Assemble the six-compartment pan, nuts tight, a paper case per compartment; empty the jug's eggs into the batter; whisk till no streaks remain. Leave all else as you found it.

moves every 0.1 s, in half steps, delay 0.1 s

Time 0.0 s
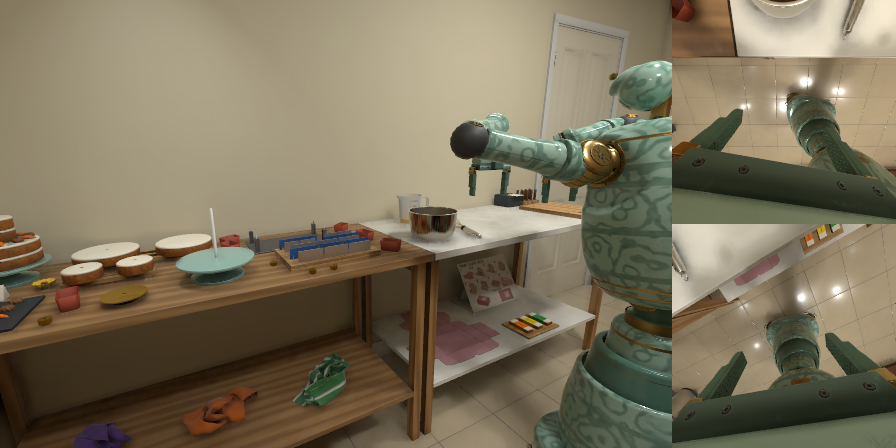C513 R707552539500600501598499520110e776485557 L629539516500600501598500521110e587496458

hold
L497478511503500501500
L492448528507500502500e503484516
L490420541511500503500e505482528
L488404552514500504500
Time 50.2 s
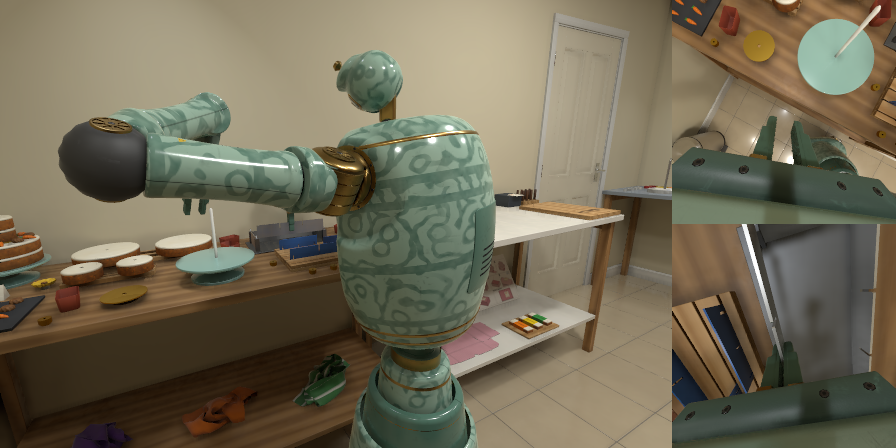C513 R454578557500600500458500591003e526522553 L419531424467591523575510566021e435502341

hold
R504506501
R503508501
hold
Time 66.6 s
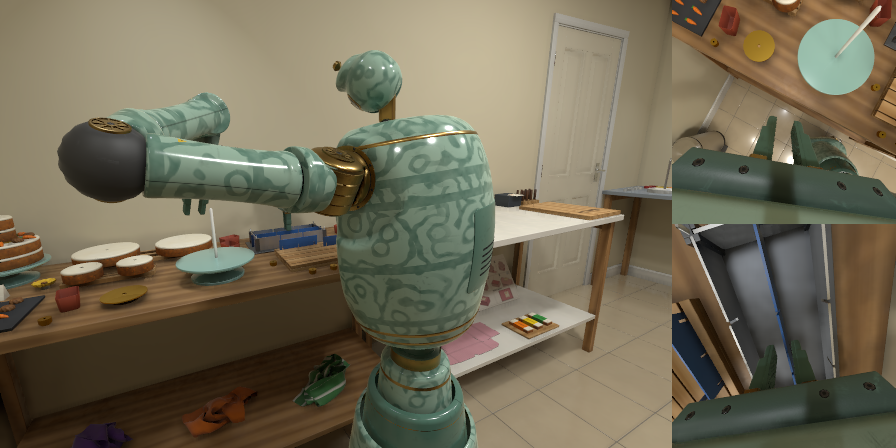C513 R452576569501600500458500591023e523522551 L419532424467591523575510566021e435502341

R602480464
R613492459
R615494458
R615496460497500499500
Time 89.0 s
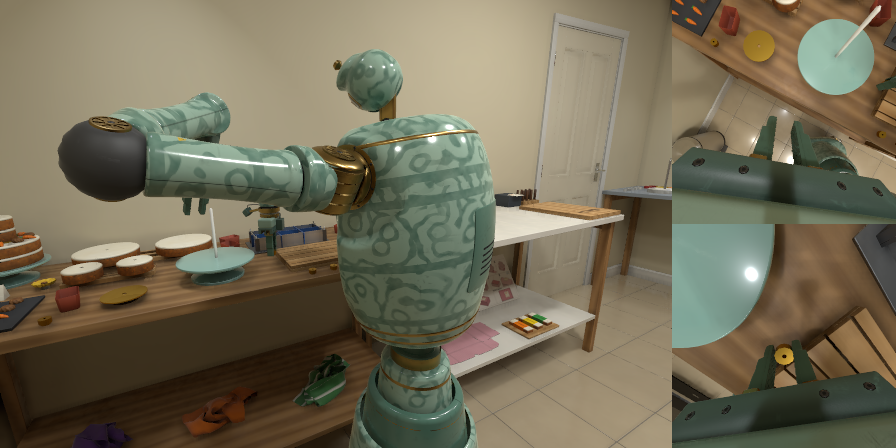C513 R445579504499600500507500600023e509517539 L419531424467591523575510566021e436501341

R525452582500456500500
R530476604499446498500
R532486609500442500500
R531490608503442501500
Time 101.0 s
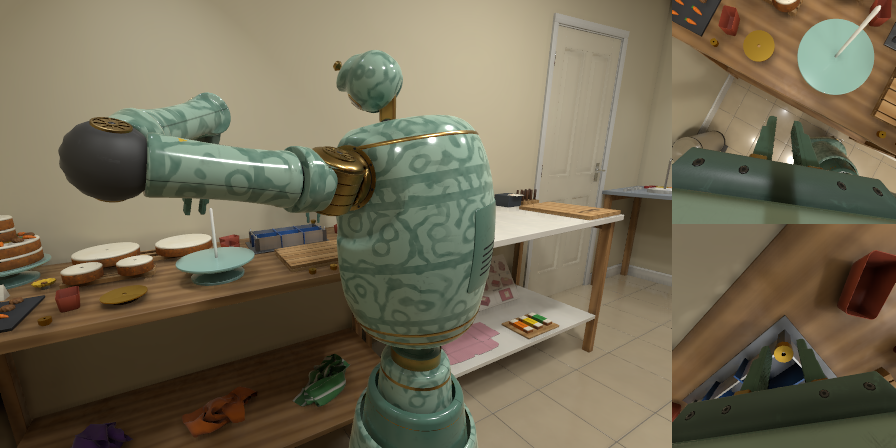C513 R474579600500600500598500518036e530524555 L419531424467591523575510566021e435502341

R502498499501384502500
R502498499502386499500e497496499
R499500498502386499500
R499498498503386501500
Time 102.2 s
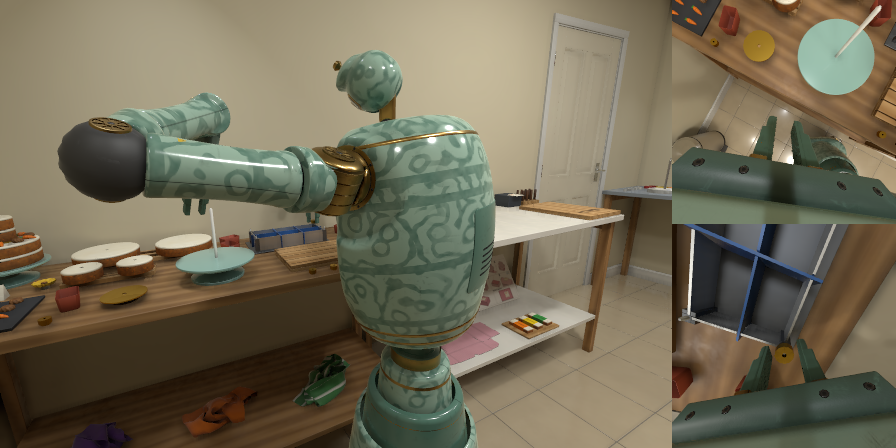C513 R473579600500600500406500533036e530526554 L419531424467591523575510566021e435501341

R502498499501386502500
R500498500503402501464
R501500502502482499500
R502500499499568498500
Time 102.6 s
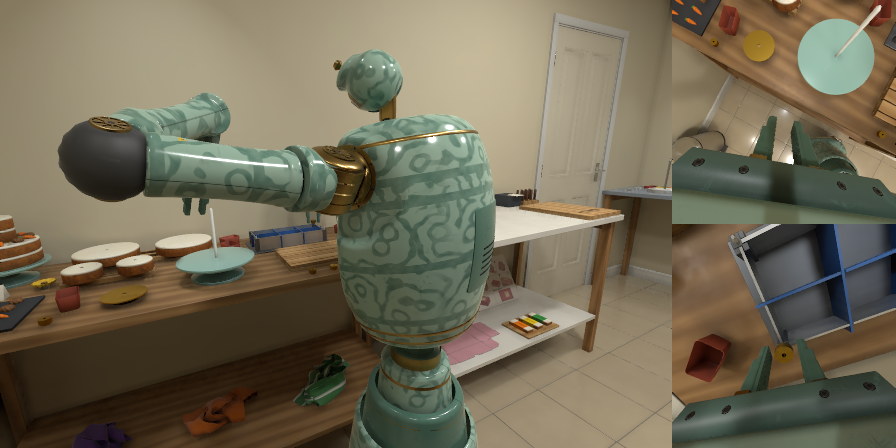C513 R474579600500600501407500462024e530526554 L419532424467591523575510566021e435501341

R499500498497608499500
R499500498498614501500
R499500498498614501500
R500500500497616499500e500492500
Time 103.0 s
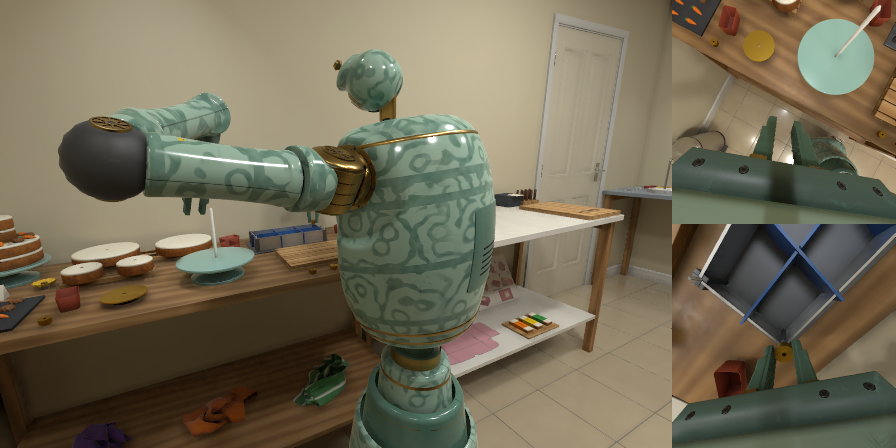C513 R474579600500600501408500538024e530526554 L419531424467591523575510566021e435501341

R500500500497616499500
R502500499497614499500
R502500499497616499500
R502500499497616499500
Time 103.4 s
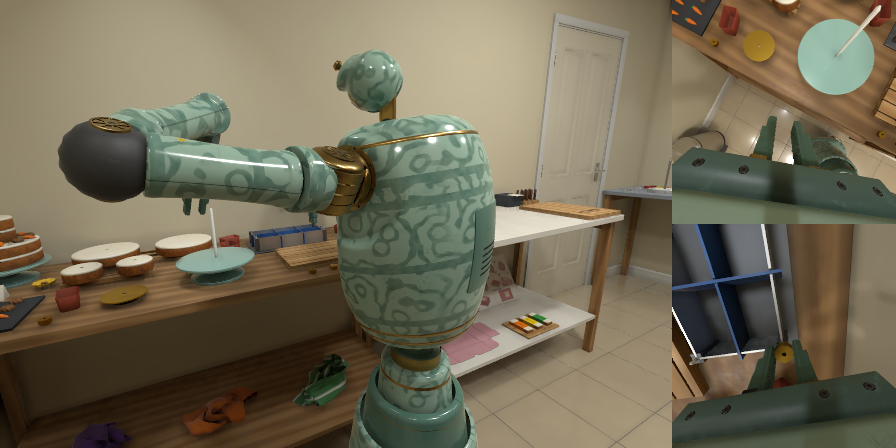C513 R473579600500600501470499595024e530525555 L419531424467591523575510566021e435502341

R502498499497616499500
R502498499496614499500
R501498497496614501500e501492504
R501498497498614501500
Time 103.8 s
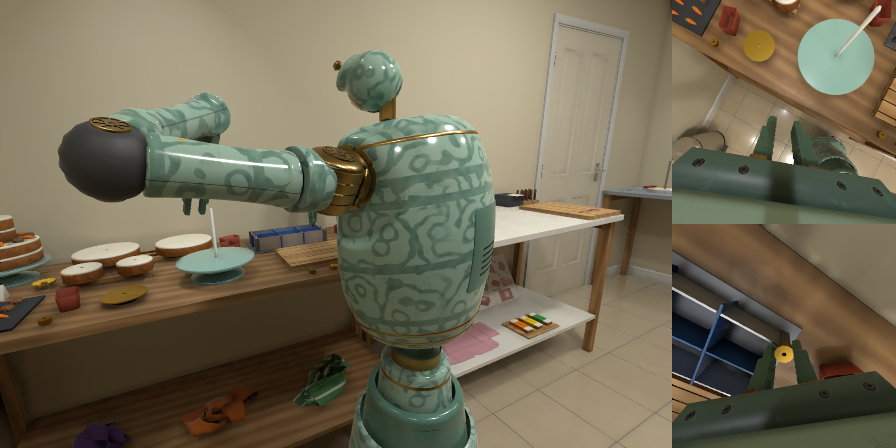C513 R473579600500600501555499584024e530524555 L419531424467591523575510566021e435501341

R502498499498614501500
R501498497498616501500
R501498497496614501500
R501498497496616501500
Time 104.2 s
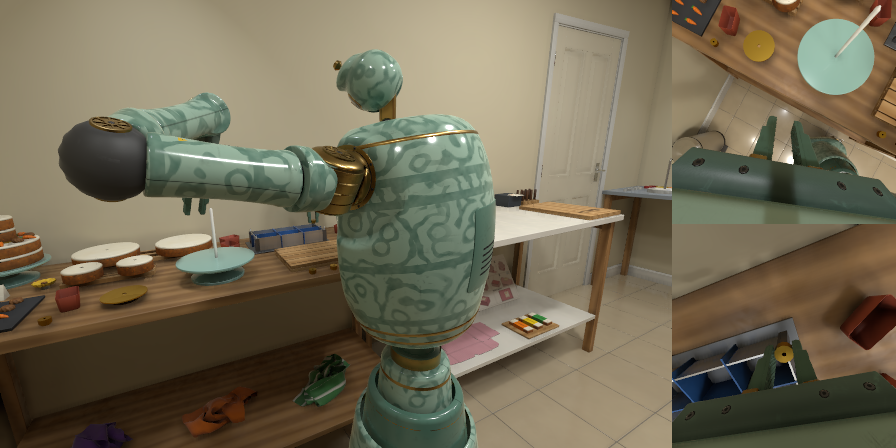C513 R474579600500600501599499512024e530524555 L419532424467591523575510566021e435501341

R501498497498616501500
R501498497498614501500e504492505
R501498497498614501500
R501498497498606501500
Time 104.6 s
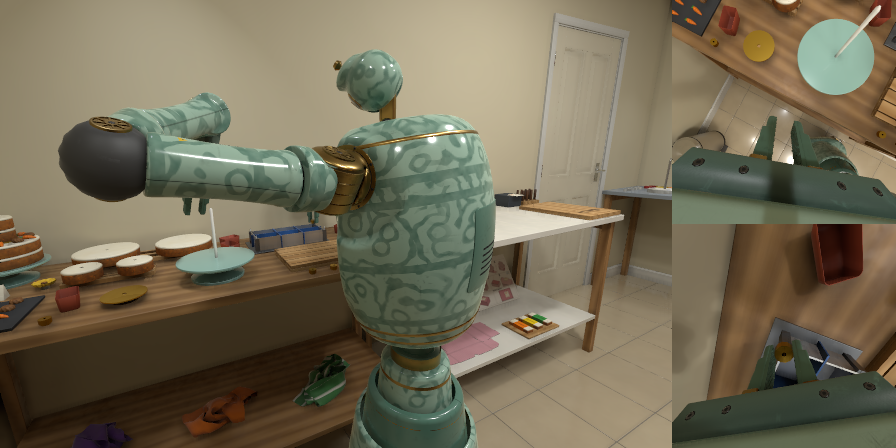C513 R474579600500600501573500432024e531523555 L419531424467591523575510566021e435502341

R501498497498566501500
R501498497498524501500
hold
hold
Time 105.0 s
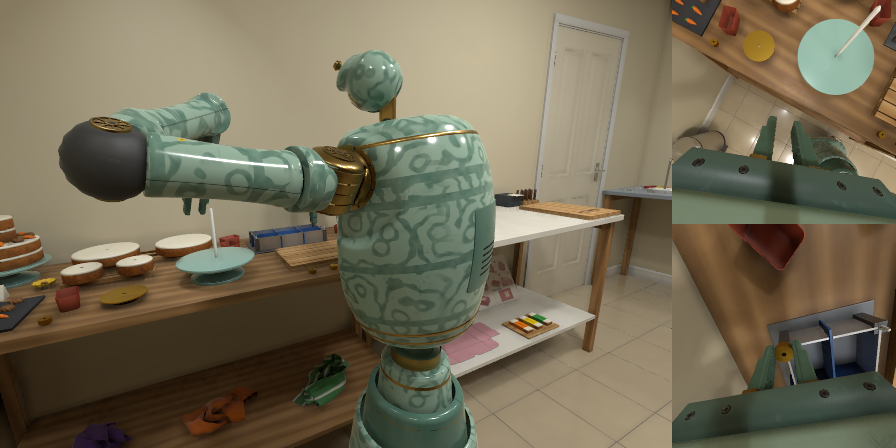C513 R474579600500600501540501408024e531523556 L419531424467591523575510566021e435502341

R499498498500452500512
R499498498500402500500
R502498499500386500500
R503500501500386500500
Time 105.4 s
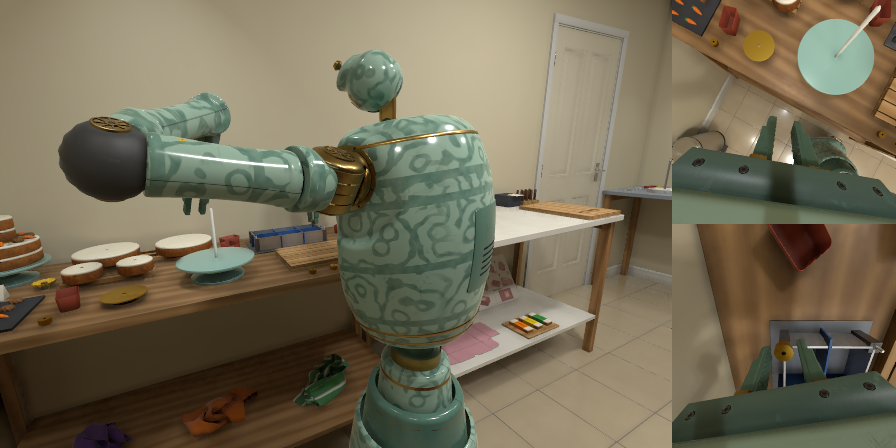C513 R474579600500600500577500436036e530523555 L419531424467591523575510566021e435502341

R502500499503384501500
R500500500503386501500
R500498500502386499500e496496499
R500498500502386499500
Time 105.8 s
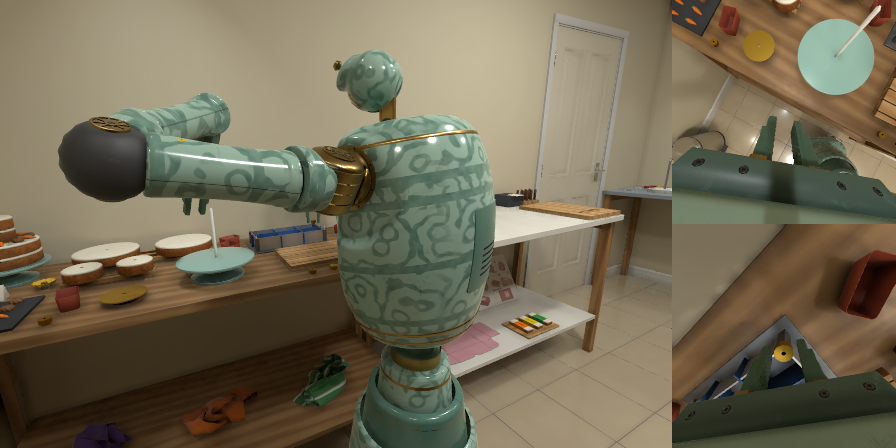C513 R474579600500600500598500519036e530524555 L419531424467591523575510566021e435502341

R500498500501386502500
R501500497501384502500
R501500497503384501500
R500498500502386499500
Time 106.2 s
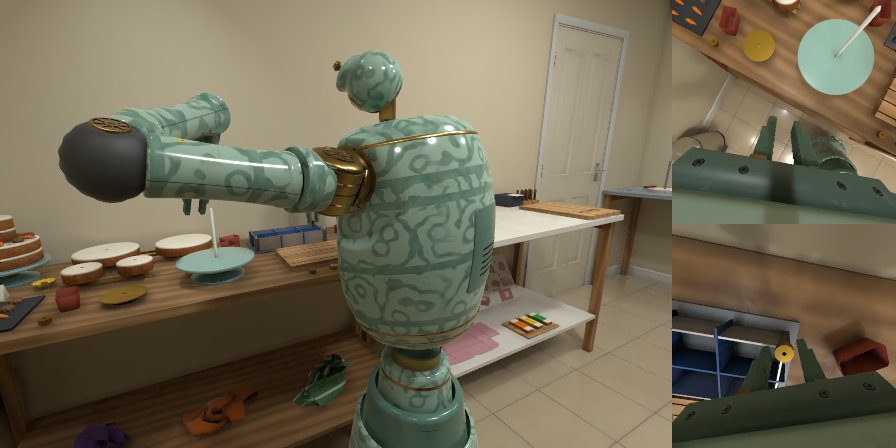C513 R474579600500600500549500587036e530525555 L419531424467591523575510566021e435502341

R500498500502386499500
R499500498503386501500
R502500499503386501500
R502498499503386501500e501498502
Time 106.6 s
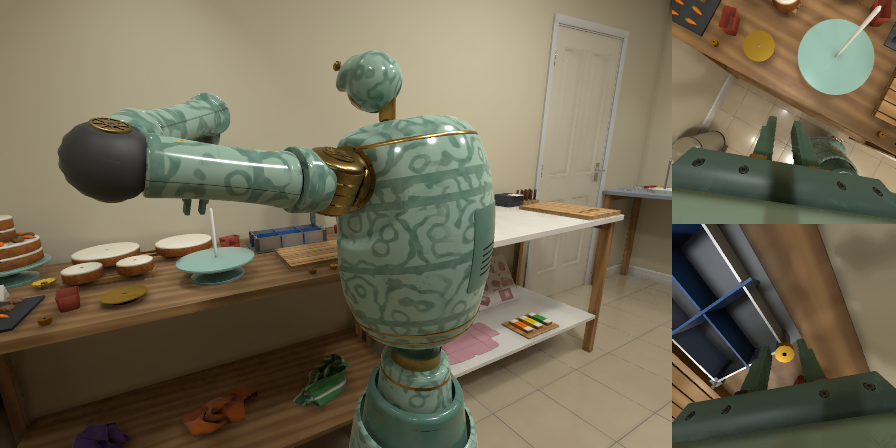C513 R473579600500600500465500594036e530526554 L419531424467591523575510566021e435502341

R501498497503386501500
R502498499503384501500
R502500499502384499500
R500500500500386500500
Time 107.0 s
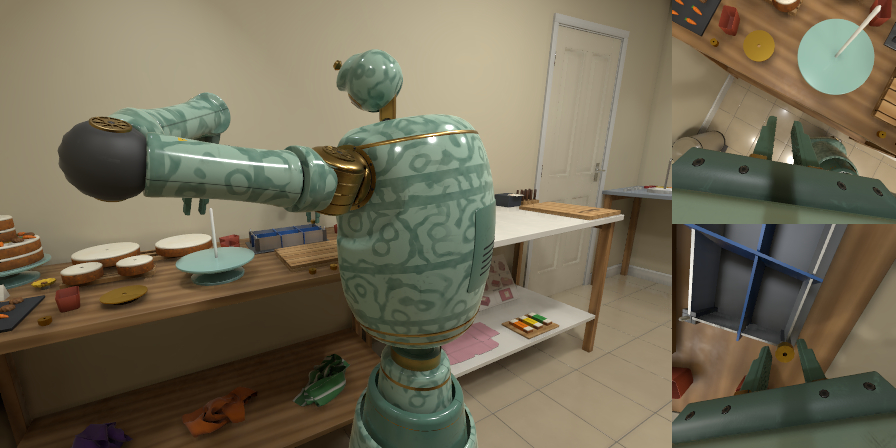C513 R474579600500600501406500533036e530526554 L419532424467591523575510566021e435501341

R500500500501386502500
R502498499503402501464
R502500499502482499500
R500500500500568500500
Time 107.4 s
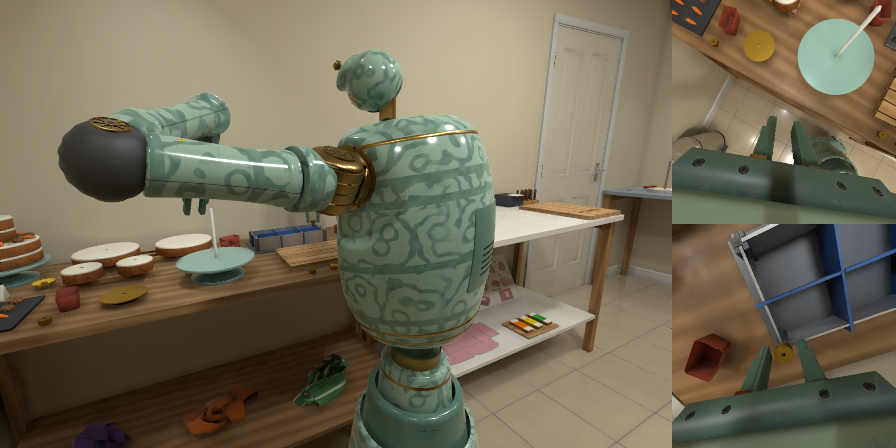C513 R474579600500600500407500462024e530527554 L419531424467591523575510566021e435501341

R500500500498608501500e504492505
R500498500497616499500
R500498500497616499500
R500498500498616501500
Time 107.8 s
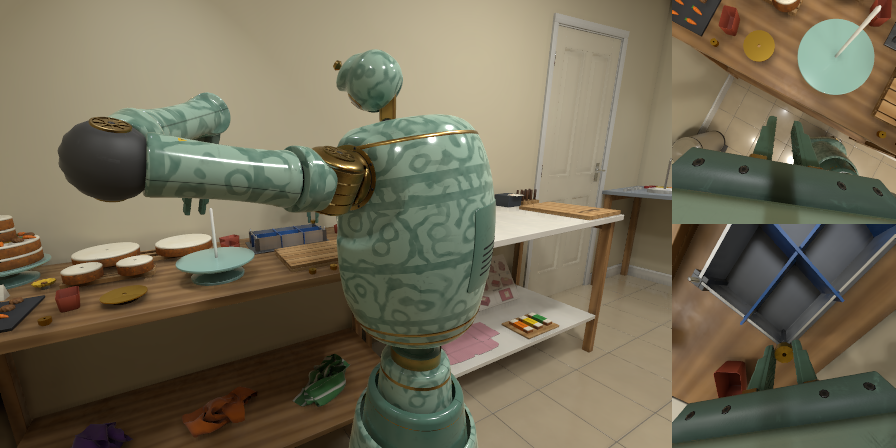C513 R473579600500600500408500539024e530526554 L419531424467591523575510566021e435502341

R500498500497614499500
R502498499497614499500
R502498499499614498500
R502498499497614499500
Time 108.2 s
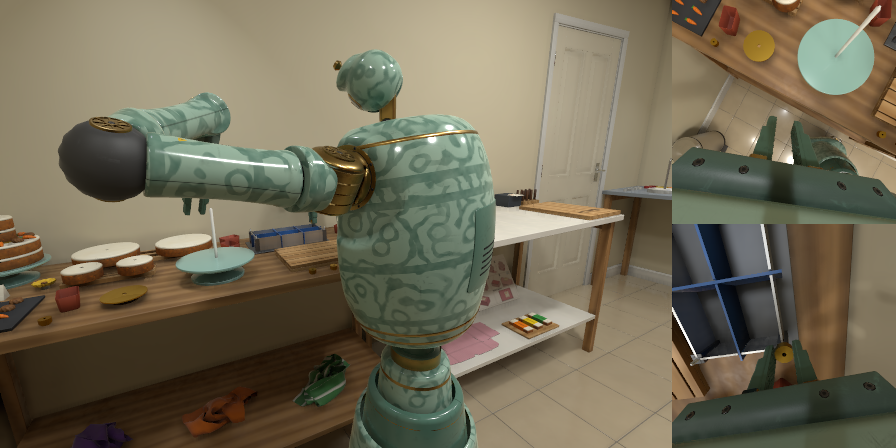C513 R473579600500600501471499596024e530525554 L419531424467591523575510566021e435501341

R502498499497616499500
R502498499497616499500e501490502
R502498499497616499500
R504498499496614499500
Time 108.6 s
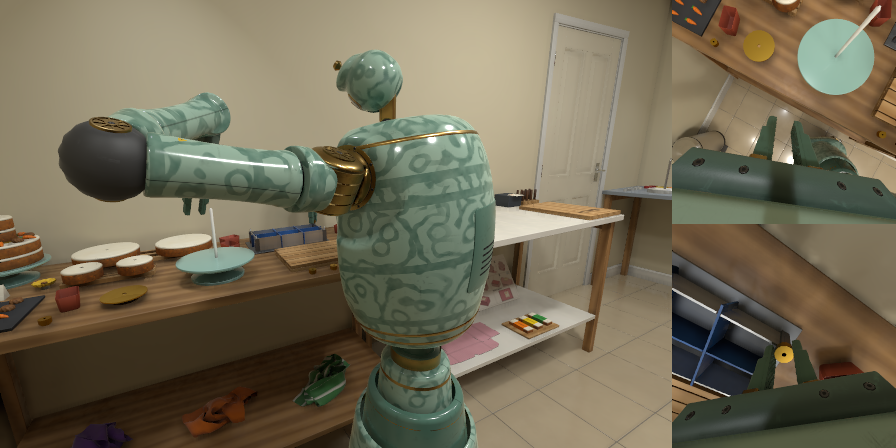C513 R473579600500600501563499578024e530524555 L419532424467591523575510566021e435502341

R503498497498614501500
R501498497498616501500
R501498497496614501500
R501498497498614501500
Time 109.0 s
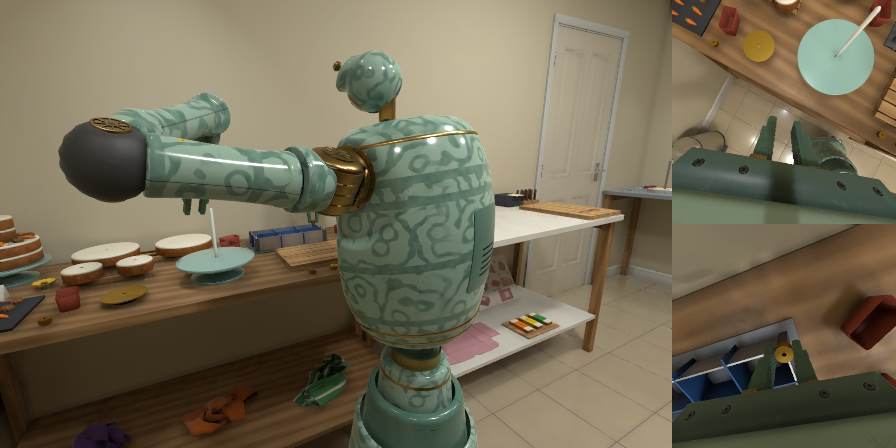C513 R474579600501600501599499512024e530524555 L419531424467591523575510566021e435502341

R501498497498614501500
R501498497498614501500
R501498497498616501500e503490503
R501498497498606501500
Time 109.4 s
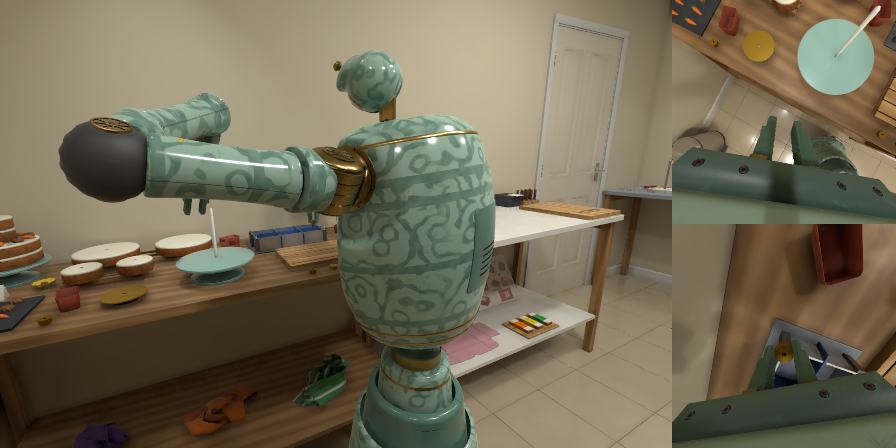C513 R474579600500600501573500432024e531523555 L419531424467591523575510566021e435502341

R499498498498566501500
R499498498498524501500
hold
hold
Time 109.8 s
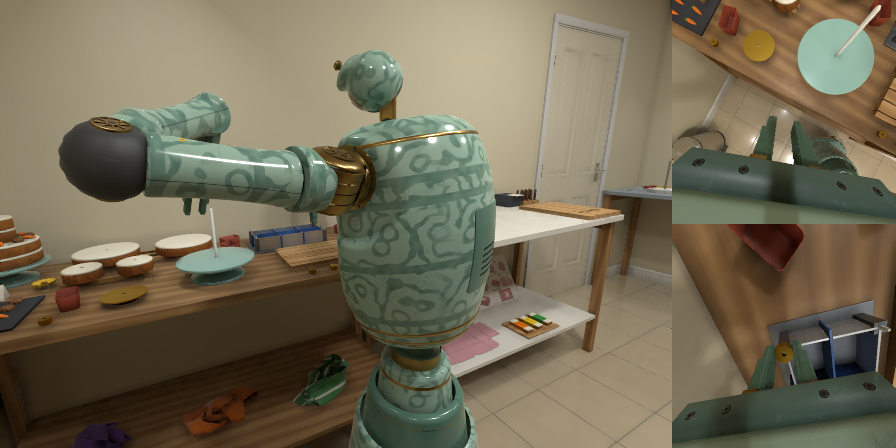C513 R474579600500600501540501408024e531522555 L419531424467591523575510566021e435502341

R499498498500452500512
R499498498500402500500
R500498500500384500500
R502498499501384502500
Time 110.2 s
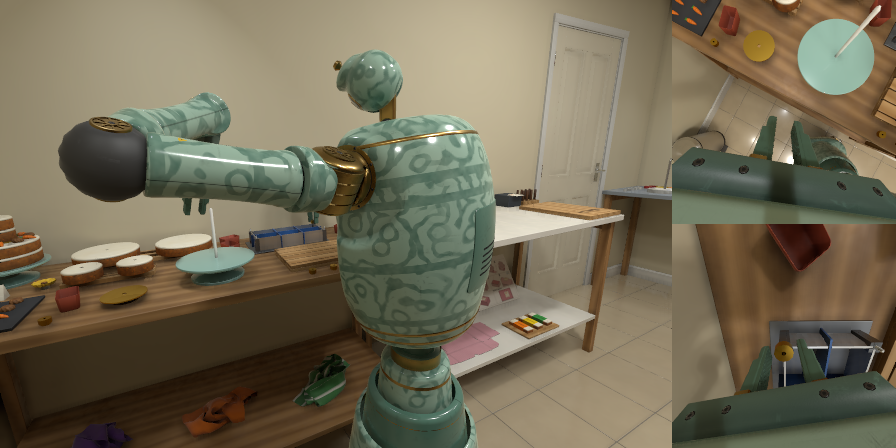C513 R474579600500600500578500437036e530523555 L419531424467591523575510566021e435502341

R502500499503386501500
R503500501503384501500
R500498500500386500500
R500498500502386499500
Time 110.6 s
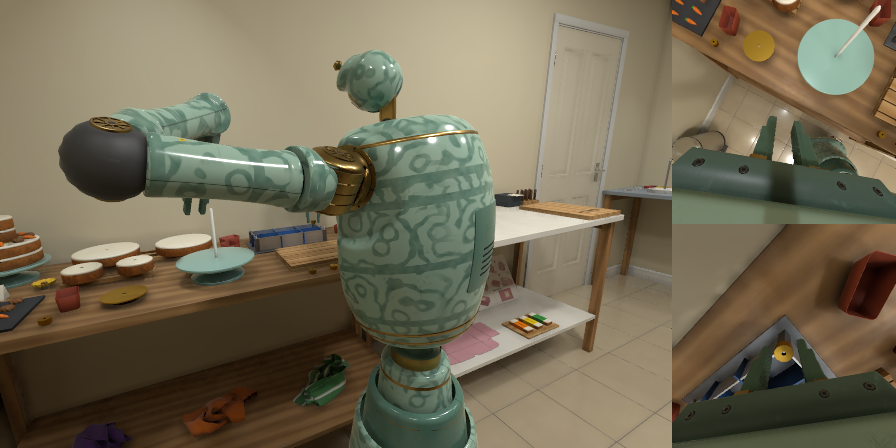C513 R474579600500600500598500519036e530524555 L419531424467591523575510566021e435502341

R499500498503386501500
R499500498501386502500e502498499
R500500500503384501500
R502498499503386501500
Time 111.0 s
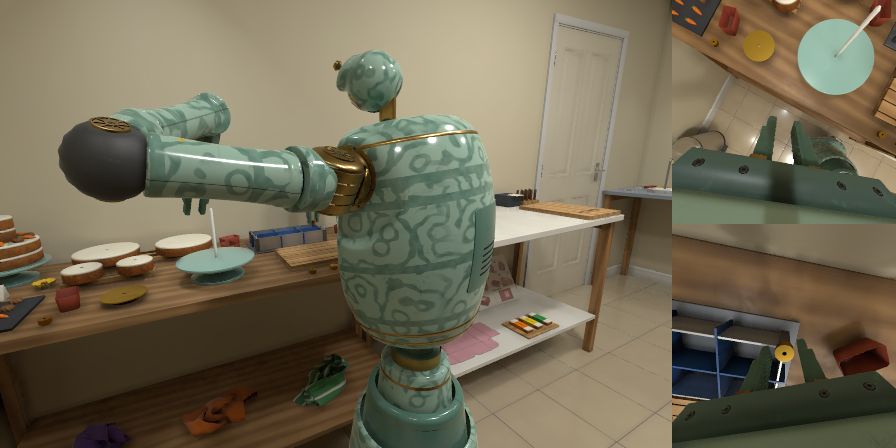C513 R473579600500600500549500587036e530525555 L419531424467591523575510566021e435502341

R501498497502386499500
R502498499502386499500
R499500498503386501500
R499500498503386501500
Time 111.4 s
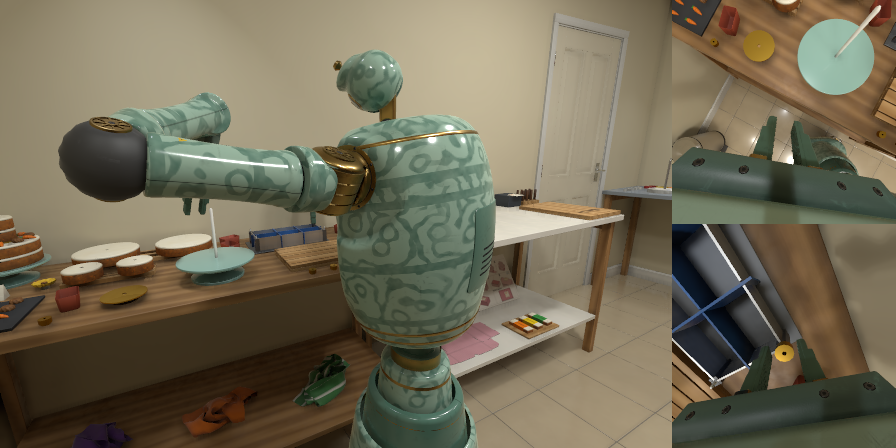C513 R474579600500600500465500594036e530526554 L419531424467591523575510566021e435502341

R502498499502386499500
R502498499500386500500
R502500499501386502500e503498501
R502500499503384501500
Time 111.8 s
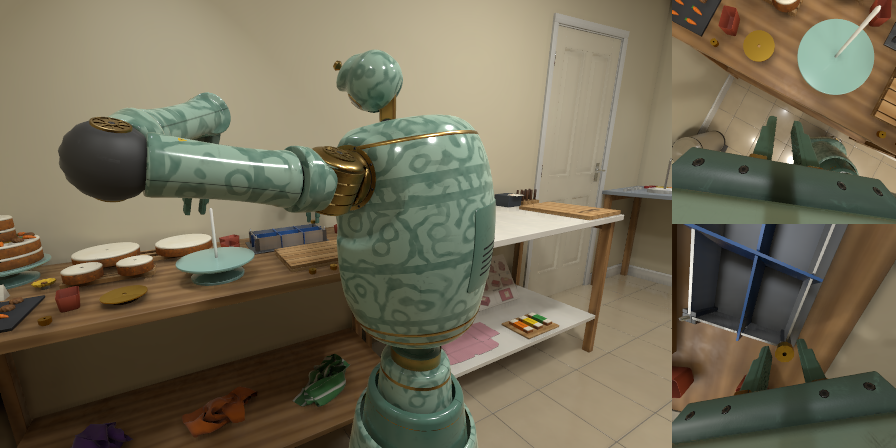C513 R473579600500600500406500533036e530526554 L419531424467591523575510566021e435501341

R503498501503384501500
R500498500501402502464
R500500500500482500500
R499500498500568500500
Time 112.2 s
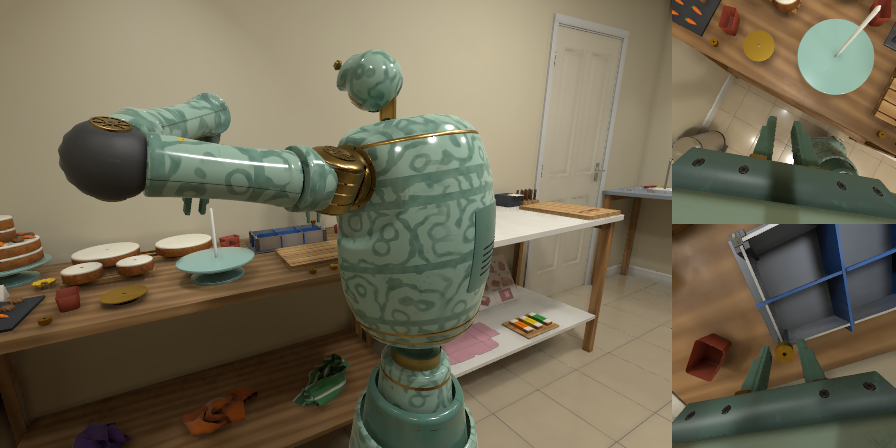C513 R474579600500600500407500462024e529526554 L419532424467591523575510566021e435501341

R499500498500608500500
R500500500497616499500
R500500500497614499500e498490501
R500500500497614499500
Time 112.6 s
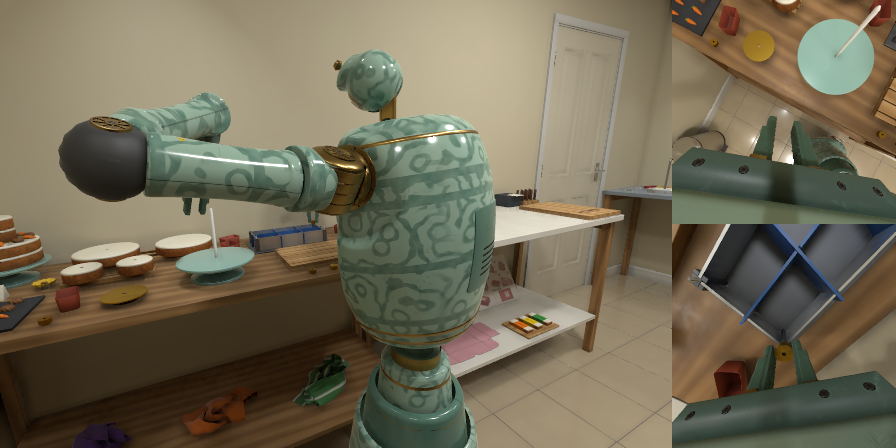C513 R474579600500600500408500539024e530526554 L419531424467591523575510566021e435502341

R500500500497616499500
R500500500497614499500
R500500500497614499500
R502500499497614499500
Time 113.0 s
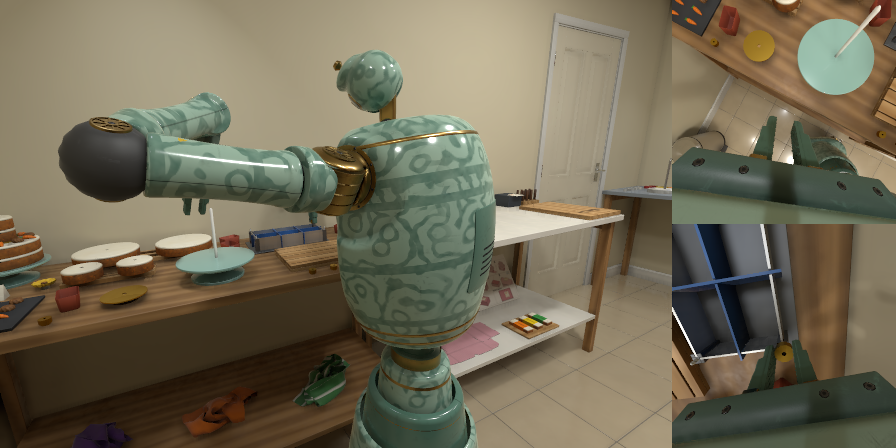C513 R473579600500600500470500595024e530525554 L419531424467591523575510566021e435502341

R502498499497616499500
R502498499497614499500
R502498499497616499500
R502498499498616501500e501492504
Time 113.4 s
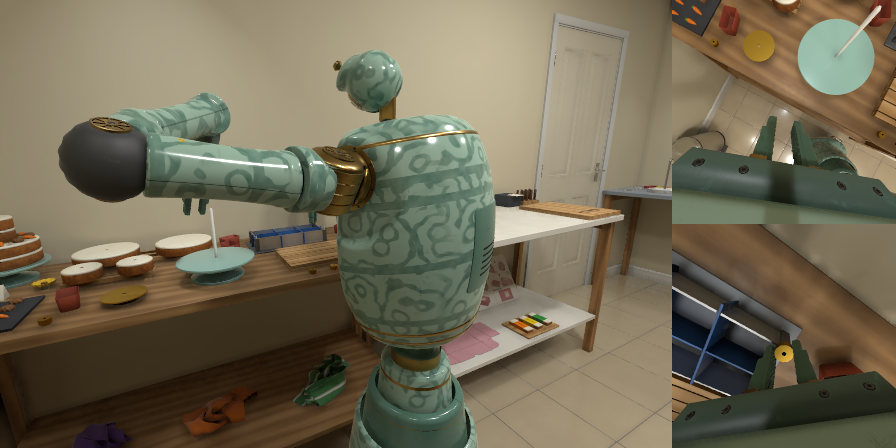C513 R473579600500600501554499584024e530525554 L419531424467591523575510566021e435502341

R502498499498614501500
R502498499498616501500
R501498497496616501500
R501498497496616501500
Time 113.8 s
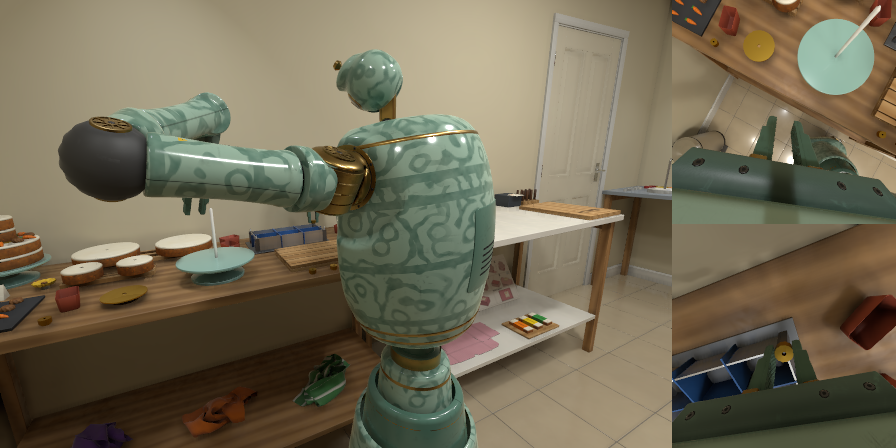C513 R474579600500600501599499512024e530524555 L419532424467591523575510566021e435501341

R501498497498614501500
R501498497498614501500
R501498497498614501500e504492505
R501498497498606501500
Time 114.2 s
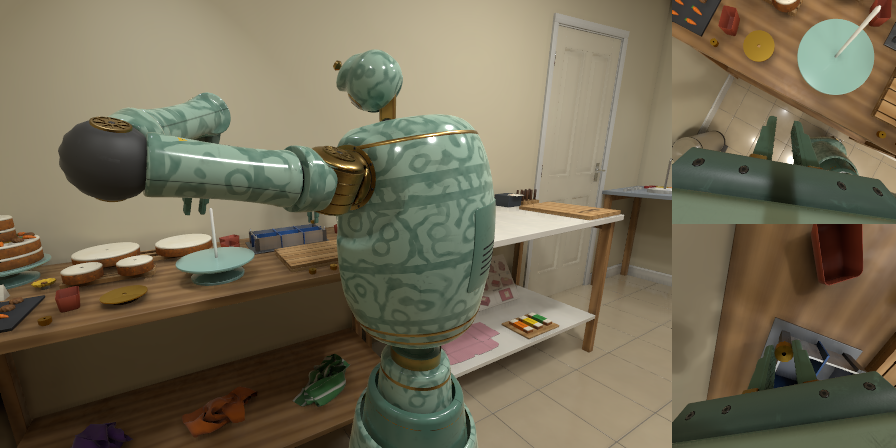C513 R474579600500600501573500431024e531523555 L419531424467591523575510566021e435502341

R501498497498566501500
hold
hold
hold
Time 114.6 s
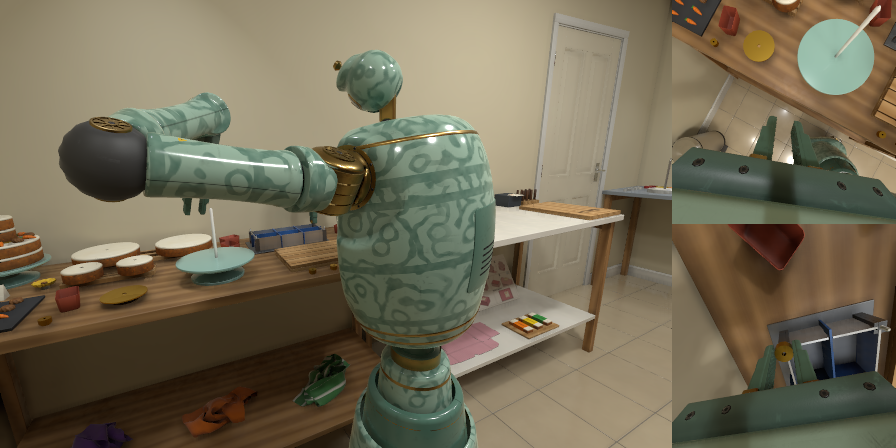C513 R474579600500600501541501409024e531523556 L419531424467591523575510566021e435502341

R499498498500452500512
R500498500500404500500
R502498499502386499500
R502498499503386501500
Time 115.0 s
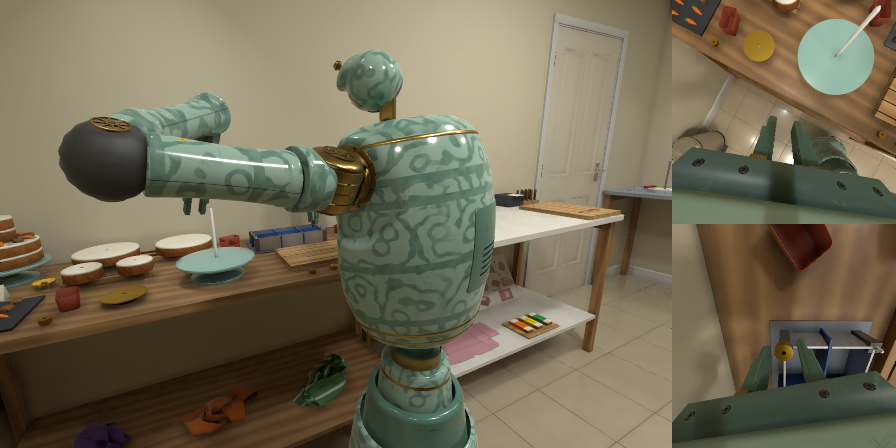C513 R474579600500600500577500437036e530523555 L419531424467591523575510566021e435502341

R502500499500386500500
R500500500502384499500
R498500501503384501500
R500498500503386501500e501498502
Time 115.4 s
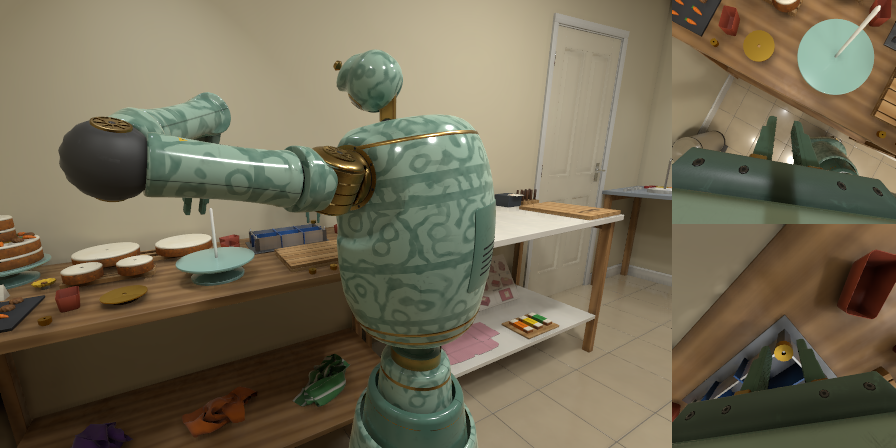C513 R473579600500600500598500519036e530524555 L419531424467591523575510566021e435502341

R502498499500384500500
R502498499502386499500
R499500498503384501500
R499500498501386502500
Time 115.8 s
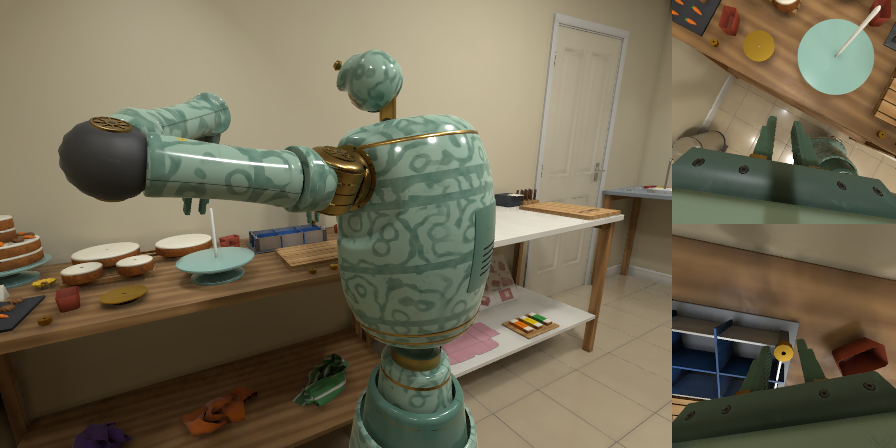C513 R473579600500600501549499587036e530525555 L419531424467591523575510566021e435502341

R502500499500386500500
R502500499503384501500
R499498498503386501500
R502498499503386501500
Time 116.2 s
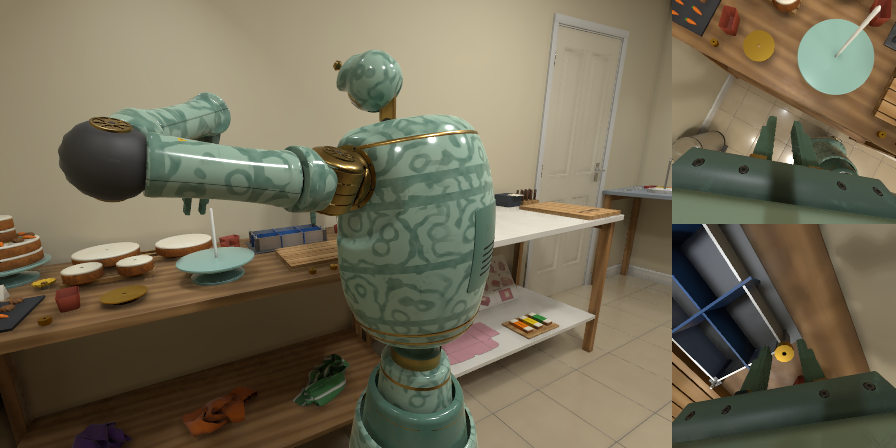C513 R474579600500600500464500593036e529526554 L419532424467591523575510566021e435502341

R499498498503386501500e503498501
R502500499503384501500
R502498499503386501500
R502500499502386499500
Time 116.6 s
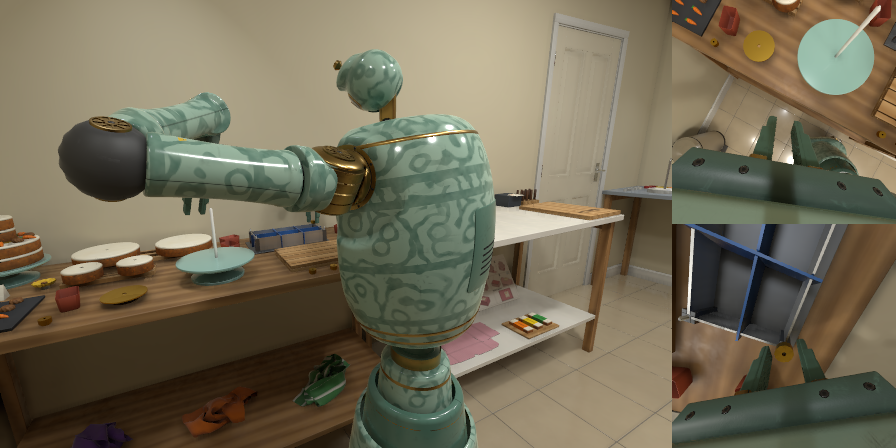C513 R474579600500600500405500533036e530526554 L419531424467591523575510566021e435501341

R500500500502386499500
R500500500501402502464
R502498499500482500500
R502498499500566500500
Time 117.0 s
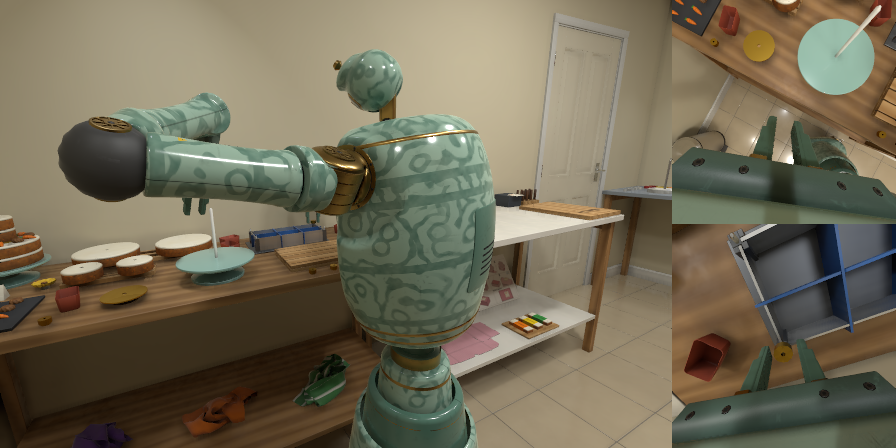C513 R474579600500600500407500462023e529527554 L419532424467591523575510566021e435501341

R500498500500604500500
R500498500498614501500e501492504
R500498500498612501500
R500498500497612499500
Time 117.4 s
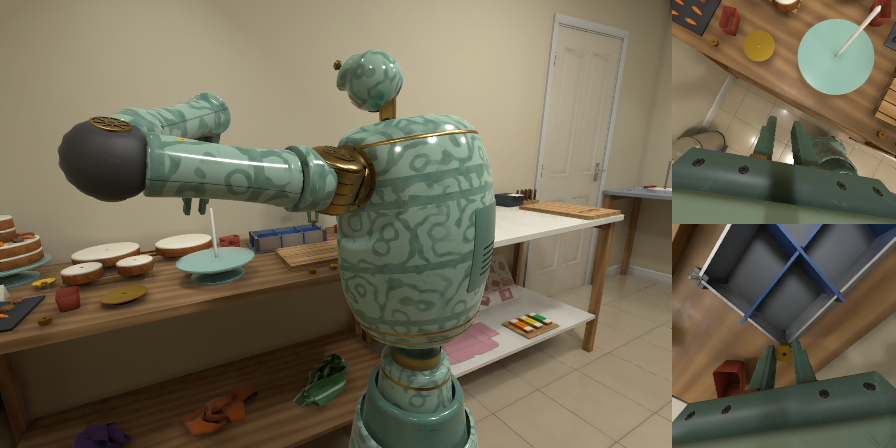C513 R474579600500600501407500537022e530526554 L419531424467591523575510566021e436501341

R500498500497614499500
R500498500497612499500
R500498500497614499500
R502498499497614499500
